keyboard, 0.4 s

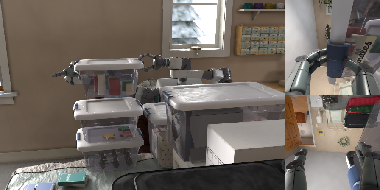R -437 342 1687, 4 1 -100, 100 4 4, 126, tips 0 -75 146, 12 74 147, -12 72 148. L -16 281 1810, -95 -9 -31, -9 100 -3, 24, tips 0 22 144, 12 -18 145, -12 -19 145. Camera 911, 0 26 96, 100 1 0

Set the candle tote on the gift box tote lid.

R> a1 r42 w7 k1 middle 0 2 -1 L> a1 r41 w9 k1 x15
